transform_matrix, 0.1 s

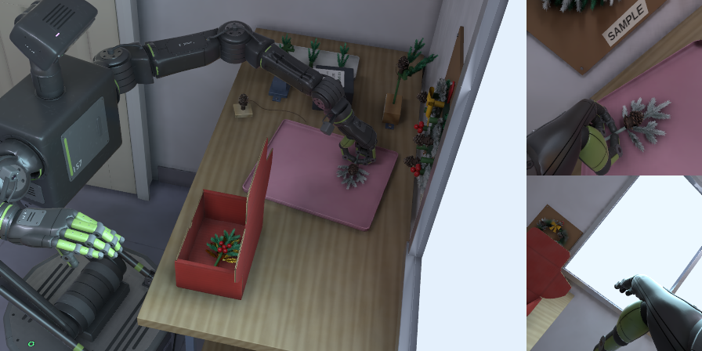R 386 -364 1124, 65 16 -74, 72 19 67, 96, tips 15 -12 123, 21 106 124, 4 106 125, -13 107 122, -28 104 102. L 655 385 820, -1 0 -100, -98 -19 1, 0, tips 18 -37 106, 20 -53 107, 6 -43 66, -10 -40 59, -21 -40 54. Base. Camera 913 -946 2051, -26 67 -70, 91 41 5
right matrix: -0.249 0.720 0.647 0.386 0.969 0.187 0.164 -0.364 -0.003 0.668 -0.744 1.124; gripper: 0.096; thumb: 0.015 -0.012 0.123; index: 0.021 0.106 0.124; middle: 0.004 0.106 0.125; ring: -0.013 0.107 0.122; little: -0.028 0.104 0.102
left matrix: 0.188 -0.982 -0.006 0.655 -0.982 -0.188 -0.002 0.385 0.000 0.007 -1.000 0.820; gripper: 0.000; thumb: 0.018 -0.037 0.106; index: 0.020 -0.053 0.107; middle: 0.006 -0.043 0.066; ring: -0.010 -0.040 0.059; little: -0.021 -0.040 0.054
base: 0.000 0.000 0.000

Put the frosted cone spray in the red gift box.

right matrix: -0.249 0.719 0.648 0.386 0.969 0.187 0.164 -0.364 -0.003 0.669 -0.743 1.124
left matrix: 0.188 -0.982 -0.007 0.655 -0.982 -0.188 -0.001 0.385 0.000 0.007 -1.000 0.828; thumb: 0.018 -0.042 0.103; index: 0.020 -0.048 0.105; middle: 0.006 -0.043 0.065; ring: -0.010 -0.041 0.057; little: -0.021 -0.040 0.053
